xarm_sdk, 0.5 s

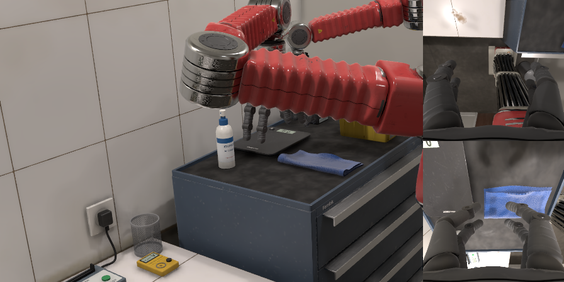R 592 -220 117, 0 1 -100, -100 0 0, 43, tips 18 -29 146, 18 30 146, -18 29 146, -18 -29 147. L 398 165 234, 0 0 -100, 0 -100 0, 126, tips 18 74 147, 18 -74 147, -18 -74 147, -18 74 147. Camera -348 1178 629, 64 -70 -32, -75 -65 -8
right.set_servo_cartesian([591.6, -219.9, 117.3, 179.8, 0.3, -89.9])
right.set_gripper_position(289)
right.move_thumb(18.5, -29.3, 146.3)
right.move_index(18.4, 29.6, 146.4)
right.move_middle(-18.4, 28.9, 146.2)
right.move_ring(-18.4, -28.9, 146.6)
left.set_servo_cartesian([397.8, 164.8, 234.4, -180.0, 0.1, 0.0])
left.set_gripper_position(850)
left.move_thumb(18.4, 74.0, 146.6)
left.move_index(18.4, -74.1, 146.5)
left.move_middle(-18.4, -74.1, 146.5)
left.move_ring(-18.4, 74.1, 146.5)

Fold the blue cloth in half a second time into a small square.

right.set_servo_cartesian([597.6, -212.6, 99.8, 179.9, 0.0, -91.0])
right.set_gripper_position(237)
right.move_thumb(18.4, -25.3, 146.3)
right.move_index(18.4, 24.6, 146.4)
right.move_middle(-18.4, 24.9, 146.2)
right.move_ring(-18.4, -23.9, 146.6)
left.set_servo_cartesian([397.9, 164.9, 234.4, -180.0, 0.1, 0.0])
